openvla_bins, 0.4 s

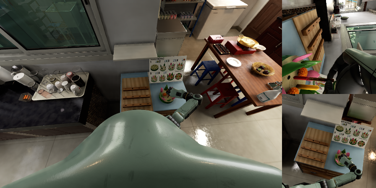R 293 -32 939, -8 -34 94, -98 -12 -13, 0, tips 22 42 129, 25 65 131, 8 53 83, -14 49 73. Camera 952, 0 -50 -86

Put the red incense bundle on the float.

128 132 133 128 128 128 1 128 132 127 129 126 127 128 128 125 128 129 126
